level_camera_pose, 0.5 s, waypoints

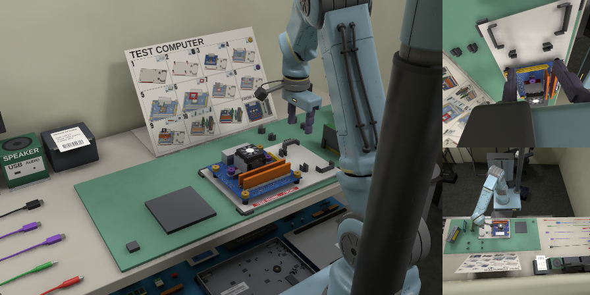R 173 502 999, 0 100 0, 51 0 -86, 55. Base. Camera 625, -1 50 86, 100 2 0
R543625500500600500551500414055 B500500500

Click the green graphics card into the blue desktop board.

R550624500500600499577500436026
